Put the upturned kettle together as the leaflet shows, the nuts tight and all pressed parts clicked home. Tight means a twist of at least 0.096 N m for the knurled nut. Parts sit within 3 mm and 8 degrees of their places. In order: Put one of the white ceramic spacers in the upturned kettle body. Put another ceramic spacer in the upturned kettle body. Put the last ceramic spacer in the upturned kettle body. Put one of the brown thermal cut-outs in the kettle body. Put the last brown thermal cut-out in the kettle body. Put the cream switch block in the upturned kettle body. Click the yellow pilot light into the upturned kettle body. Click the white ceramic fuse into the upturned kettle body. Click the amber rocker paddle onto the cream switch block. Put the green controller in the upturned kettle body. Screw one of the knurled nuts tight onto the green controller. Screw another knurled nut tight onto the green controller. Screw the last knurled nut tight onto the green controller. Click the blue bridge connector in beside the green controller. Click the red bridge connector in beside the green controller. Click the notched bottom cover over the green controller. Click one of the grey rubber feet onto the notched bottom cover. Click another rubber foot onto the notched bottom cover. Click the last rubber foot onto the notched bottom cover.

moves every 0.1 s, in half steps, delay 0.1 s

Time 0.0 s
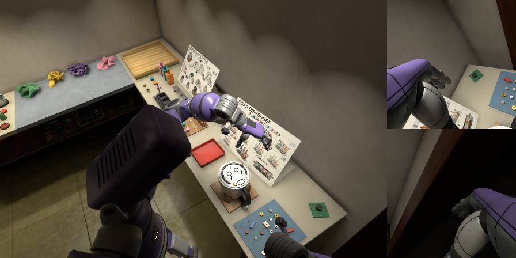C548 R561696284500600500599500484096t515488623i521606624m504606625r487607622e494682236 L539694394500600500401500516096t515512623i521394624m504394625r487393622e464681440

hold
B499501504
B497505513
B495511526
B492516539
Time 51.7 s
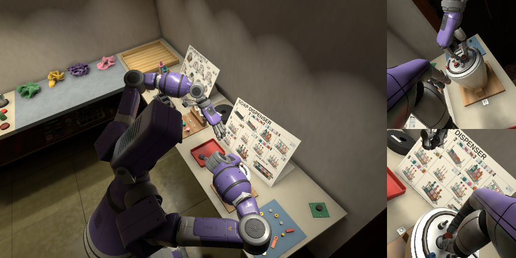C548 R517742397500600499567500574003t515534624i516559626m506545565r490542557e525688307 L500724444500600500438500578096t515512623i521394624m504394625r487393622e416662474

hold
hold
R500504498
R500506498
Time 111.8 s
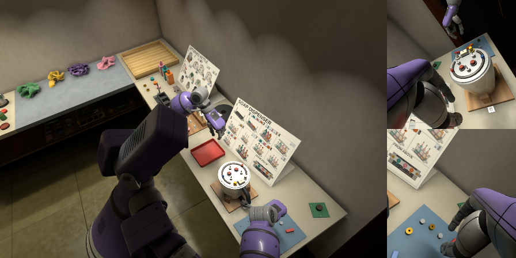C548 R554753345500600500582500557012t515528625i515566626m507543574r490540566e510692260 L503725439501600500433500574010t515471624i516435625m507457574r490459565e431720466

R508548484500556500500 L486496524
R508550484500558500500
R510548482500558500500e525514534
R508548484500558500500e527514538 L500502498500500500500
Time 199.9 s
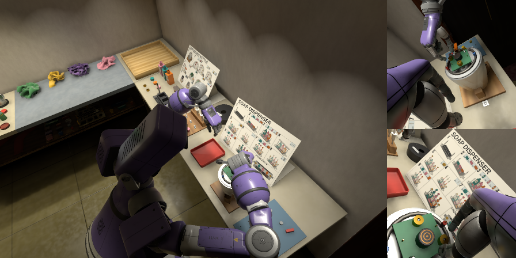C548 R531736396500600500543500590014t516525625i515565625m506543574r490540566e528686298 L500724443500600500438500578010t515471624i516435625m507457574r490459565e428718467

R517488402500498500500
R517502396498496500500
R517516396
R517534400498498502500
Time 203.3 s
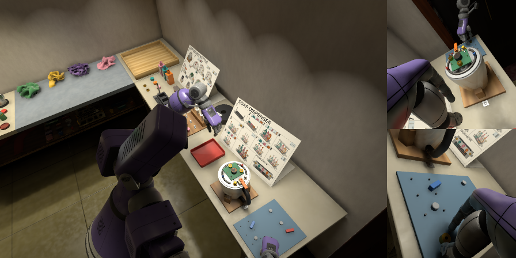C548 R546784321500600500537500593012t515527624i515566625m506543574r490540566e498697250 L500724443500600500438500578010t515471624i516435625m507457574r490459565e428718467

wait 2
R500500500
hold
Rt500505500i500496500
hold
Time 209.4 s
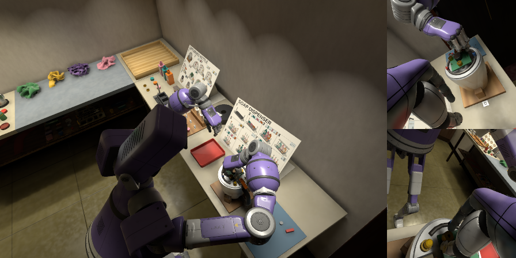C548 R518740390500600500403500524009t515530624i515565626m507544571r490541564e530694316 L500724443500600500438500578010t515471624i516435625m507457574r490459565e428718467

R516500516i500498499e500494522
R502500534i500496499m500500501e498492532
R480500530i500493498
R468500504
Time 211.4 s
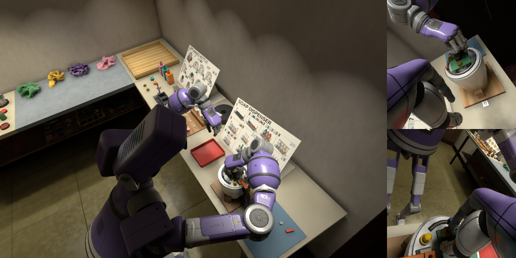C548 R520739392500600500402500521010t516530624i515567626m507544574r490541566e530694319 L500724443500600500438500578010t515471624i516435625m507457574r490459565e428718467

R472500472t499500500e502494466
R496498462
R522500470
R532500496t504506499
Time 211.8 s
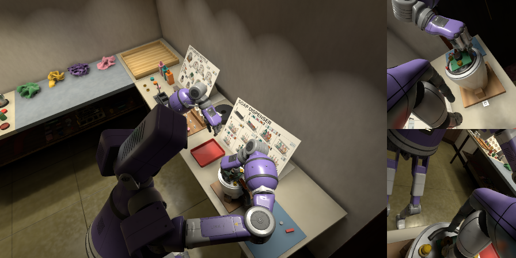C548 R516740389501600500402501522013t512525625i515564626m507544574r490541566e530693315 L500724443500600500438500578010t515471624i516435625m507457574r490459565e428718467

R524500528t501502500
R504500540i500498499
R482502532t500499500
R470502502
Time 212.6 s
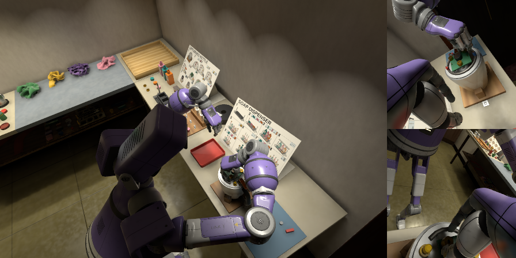C548 R516740389500600500402500521013t513526625i515564625m507544574r490541566e530693315 L500724443500600500438500578010t515471624i516435625m507457574r490459565e428718467

R526500528t501502500
R504500538
R480502530t500499500
R470502502
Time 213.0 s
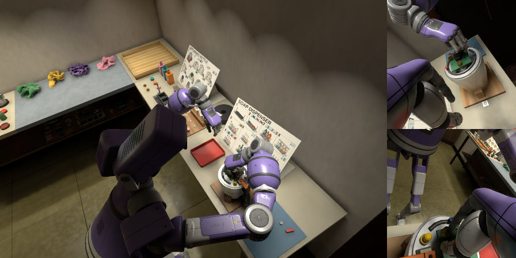C548 R520740392500600500402500521010t515530624i515566625m507544574r490541566e530693319 L500724443500600500438500578010t515471624i516435625m507457574r490459565e428718467

R474498474
R496498462t499501500
R520500470e500494472
R532500496t503506500
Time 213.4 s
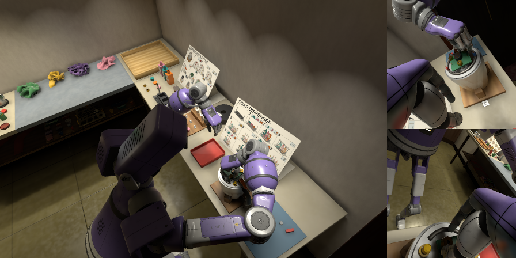C548 R516740389501600500402501521013t513525625i515564625m507544574r490541566e530694315 L500724443500600500438500578010t515471624i516435625m507457574r490459565e428718467

R526500528t501502500
R504502540
R482500530t500499500
R468500502
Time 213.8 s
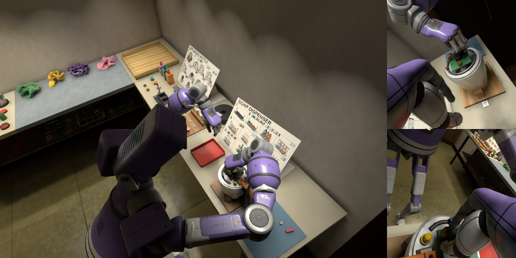C548 R520740392500600500402500521009t515531624i515566626m507544574r490541566e529693319 L500724443500600500438500578010t515471624i516435625m507457574r490459565e428718467

R472500472
R496500464
R522500472
R532500496t504506499e500494502
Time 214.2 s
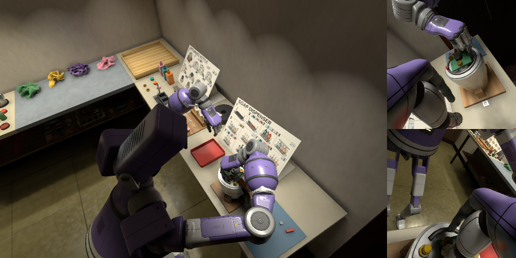C548 R516740389501600500402501521014t512525625i515564625m507544574r490541566e530694315 L500724443500600500438500578010t515471624i516435625m507457574r490459565e428718467

R526500526t501502499
R504500538
R482502532t499499500
R470502504
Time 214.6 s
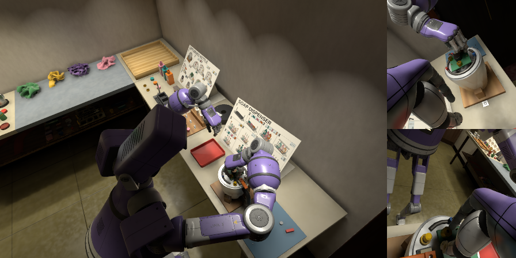C548 R520740392500600500402500521010t515530624i515566626m507544574r490541566e530693319 L500724443500600500438500578010t515471624i516435625m507457574r490459565e428718467

R474500472
R494498462
R520500470t504504500
R532500496t504505500
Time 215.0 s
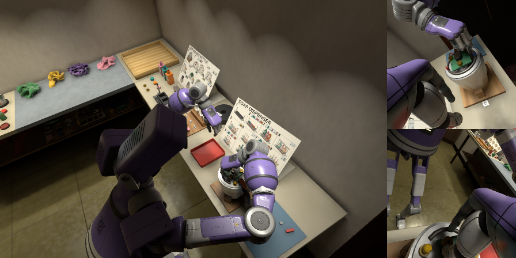C548 R516740389501600500402501522013t512525625i515564625m507544574r490541566e530694315 L500724443500600500438500578010t515471624i516435625m507457574r490459565e428718467

R528500526e500494532
R504500540t501500500e498492536
R482500532t500499500
R470500504i500496500
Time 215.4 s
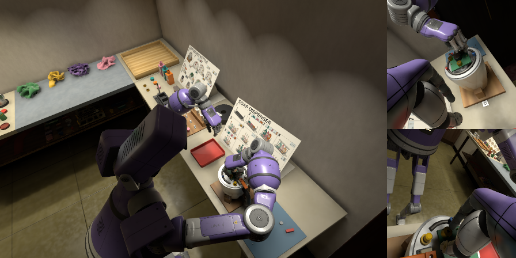C548 R520740392500600500402500521010t515530624i515567626m507544574r490541566e530693319 L500724443500600500438500578010t515471624i516435625m507457574r490459565e428718467

R472502472i500499500
R492500470t499501500
R510500488
R516500506t504506499i500501500
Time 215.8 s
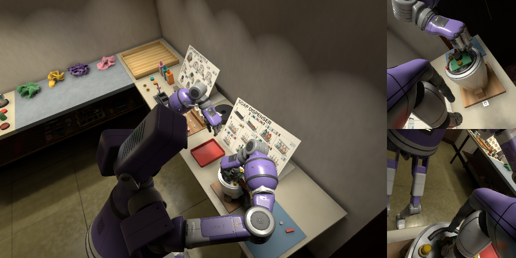C548 R516740389501600500402501522014t512525625i515563625m507544574r490541566e530693316 L500724443500600500438500578010t515471624i516435625m507457574r490459565e428718467

R512500508t502505499
R504500504t501501500
Rt500499500
hold
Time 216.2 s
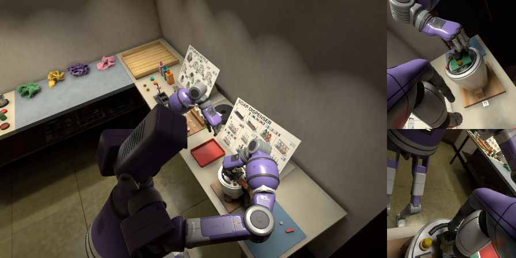C548 R518740390500600500402500522008t516531624i515564625m507544574r490541566e530694317 L500724443500600500438500578010t515471624i516435625m507457574r490459565e428718467

R504500494
R510500482
R514502488
R516502516
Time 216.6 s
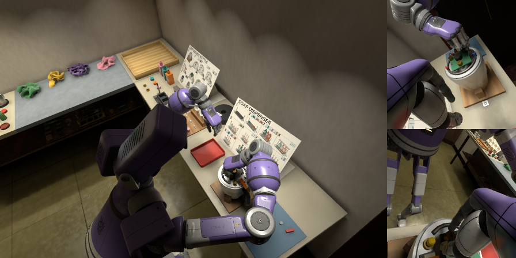C548 R519740388500600500402500522011t515529624i515566626m507544574r490541566e530694316 L500724443500600500438500578010t515471624i516435625m507457574r490459565e428718467

R502500534i500496499e498494532
R480500530i500493499e500492524
R468500504
R474500474i500499500
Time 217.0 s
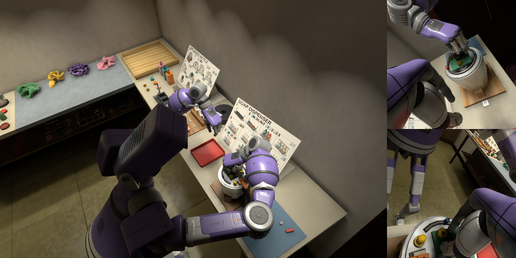C548 R517740393500600500402500521010t516529624i515563625m507544574r490541566e530693320 L500725443500600500438500578010t515471624i516435625m507457574r490459565e428718467

R496498464t499501500i500501500
R522500470t503504500
R532500496t504506499
R526500526t501502500
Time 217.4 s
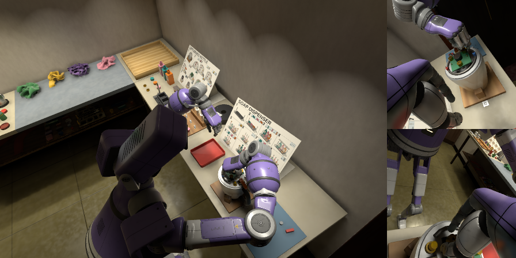C548 R519740387500600500402500522010t514529625i515564625m507544574r490541566e530694315 L500724443500600500438500578010t515471624i516435625m507457574r490459565e429718467

R504502538
R480502530i500494499
R470502502t500499500e500494494
R474500474i500499500
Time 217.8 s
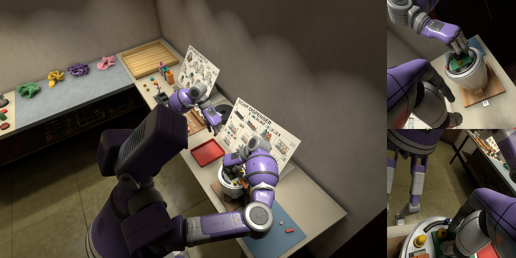C548 R517740393500600500402500521010t516529625i515564625m507544574r490541566e530694320 L500724443500600500438500578010t515471624i516435625m507457574r490459565e429718467

R496498462
R520500470t504504499
R532500496t504506499
R526500528t501502500
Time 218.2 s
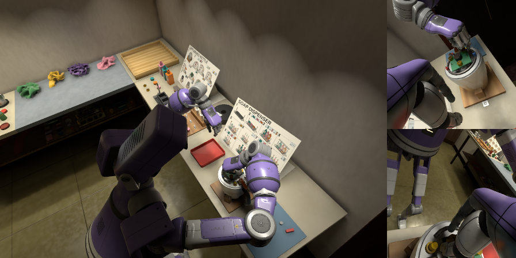C548 R518740387500600500402500522010t515529624i515564625m507544574r490541566e530693314 L500724443500600500438500578010t515471624i516435625m507457574r490459565e429718467

R504500540
R482502532t499499500
R470502502
R474500472e502494466
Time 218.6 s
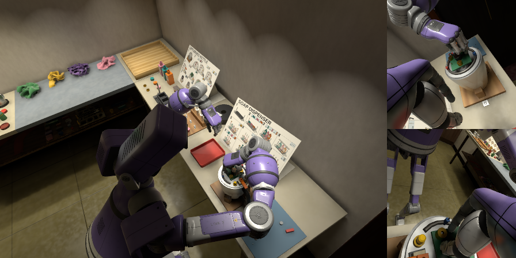C548 R517740393500600500402500521010t516529625i515564625m507544574r490541566e530694320 L500724443500600500438500578010t515471624i516435625m507457574r490459565e428718467

R496498462
R520500472t504504500
R532500496t504505500
R526500526t501502500
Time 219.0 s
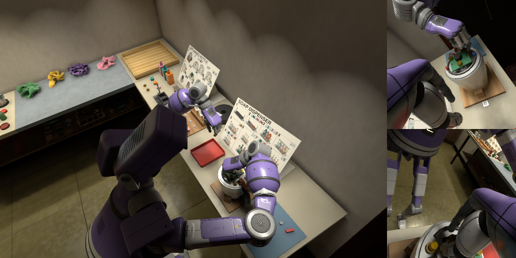C548 R518740387500600500402500522010t515529624i515564625m507544574r490541566e530693314 L500724443500600500438500578010t515471624i516435625m507457574r490459565e429718467

R504500538
R480502530t500499500
R470502504i500496499
R474500474i500499500
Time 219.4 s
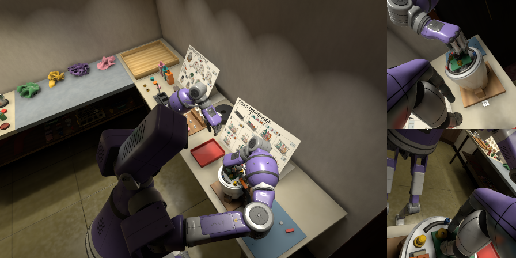C548 R517740393500600500402500521010t516529625i515564625m507544574r490541566e530694320 L500724443500600500438500578010t515471624i516435625m507457574r490459565e429718467

R496498462t499501500e502494462
R522500470i500501500
R532500496t503506499
R524500528t501502500
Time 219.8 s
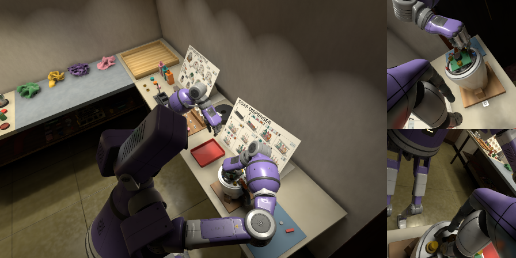C548 R519740387500600500402500522010t514529625i515564625m507544574r490541566e530693314 L500724443500600500438500578010t515471624i516435625m507457574r490459565e429718467

R504500540
R482500530t500499500i500495499
R468500502i500496500
R474500472i500499500
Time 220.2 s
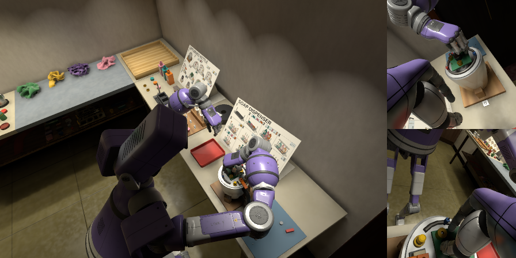C548 R517740393500600500402500521010t516529625i515565625m507544574r490541566e530694320 L500724443500600500438500578010t515471624i516435625m507457574r490459565e429718467

R496500464e500496460
R522502472e500494476
R532500498t504505499
R524502526t501502500
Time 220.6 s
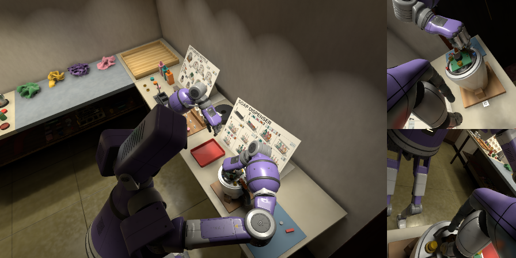C548 R519740387500600500402500522010t515529624i515564625m507544574r490541566e530693314 L500724443500600500438500578010t515471624i516435625m507457574r490459565e428718467

R504498538
R482500530t499500500i499494499
R470500504
R472500474i500499500
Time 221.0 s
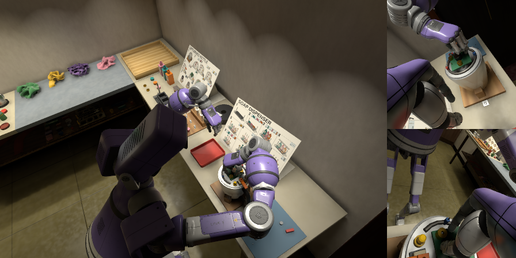C548 R518740393500600500402500521010t516529625i515564625m507544574r490541566e530693320 L500724443500600500438500578010t515471624i516435625m507457574r490459565e428718467

R496500462
R522500470t504503500i500501500
R530500496t505505500
R526500526t502501500e500492534
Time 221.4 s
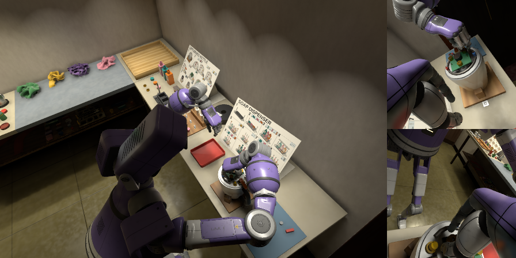C548 R518740387500600500402500522010t514529624i515564625m507544574r490541566e530694314 L500724443500600500438500578010t515471624i516435625m507457574r490459565e428718467

R504500540
R482500532t499500500i500495499
R470500502t499500500i500496499
R472500472i500499500
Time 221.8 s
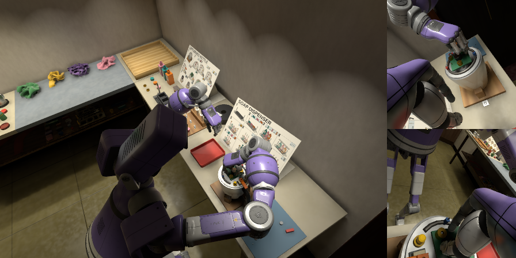C548 R517740393500600500402500521011t516528625i515564625m507544574r490541566e530693320 L500724443500600500438500578010t515471624i516435625m507457574r490459565e429718467

R496500462
R522500470
R532500496t505505499
R526500528t502502500
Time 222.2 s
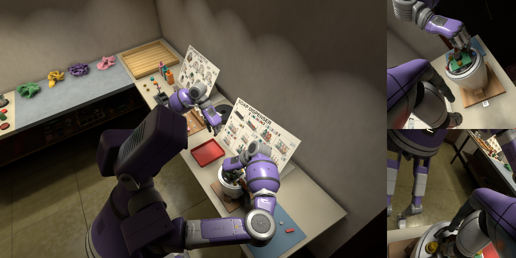C548 R519740387500600500402500522010t514529625i515564626m507544574r490541566e530694314 L500724443500600500438500578010t515471624i516435625m507457574r490459565e429718467

R504502540t501500500e498494538
R480502530i500494499
R468500502t499499500
R474500472t499500500i500499500
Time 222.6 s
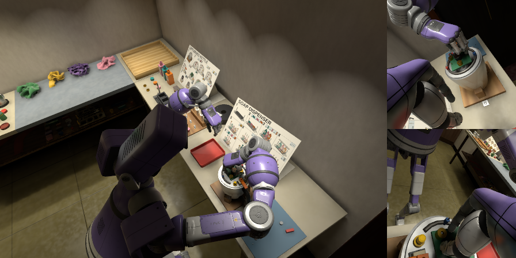C548 R517740393500600500402500521010t517529625i515564626m507544574r490541566e530693320 L500724443500600500438500578010t515471624i516435625m507457574r490459565e429718467

R492500470
R512500488i500501500
R516500506t505506499
R510500508
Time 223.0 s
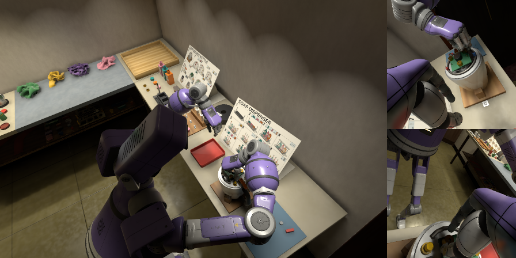C548 R517740389500600500402500522011t514528625i515564626m507544574r490541566e530694316 L500724443500600500438500578010t515471624i516435625m507457574r490459565e429718467

Rt501501500
hold
Rt499499500
R504500494
R512502482
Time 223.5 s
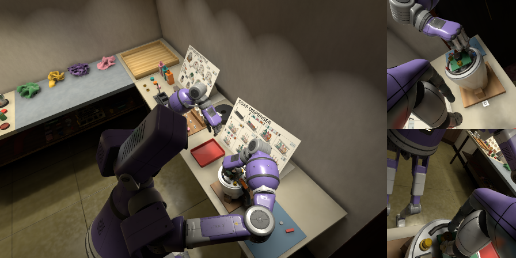C548 R518740390500600500402500522009t516530624i515564625m507544574r490541566e530694317 L500724443500600500438500578010t515471624i516435625m507457574r490459565e429718467

R514502490
R516500516
R502500534i500496499e498492534
R480500530i500493499
